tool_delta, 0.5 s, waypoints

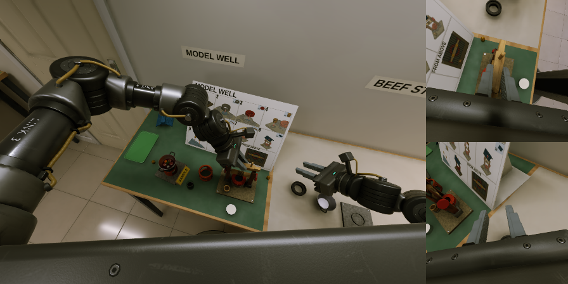R 327 567 268, -47 60 65, 81 0 58, 31. L 105 536 267, 55 82 -16, -27 0 -96, 15. Base. Camera 706, 0 83 56, 100 0 0

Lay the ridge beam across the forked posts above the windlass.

R500500500 L494500505499500501485 B500500500
